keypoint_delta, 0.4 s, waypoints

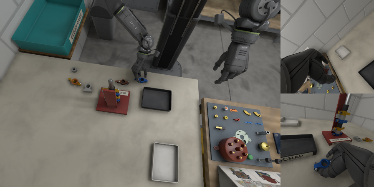R 88 723 403, 34 87 -37, -74 0 -67, 25, tips 12 13 104, 13 65 106, 6 37 62, -8 34 55, -18 33 50. L 297 388 247, 0 100 0, 11 0 99, 26, tips 12 -13 105, 13 -65 105, 5 -37 62, -9 -34 56, -18 -33 50. Base. Camera 748, 10 91 39, 99 -11 0

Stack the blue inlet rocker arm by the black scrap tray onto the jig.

R501510500497500496503500502t500501500i500498500m500500500r500500500l501500499 L500500501499499499500499499t500500500i500500500m500500499r500500499l500501500 B500500500
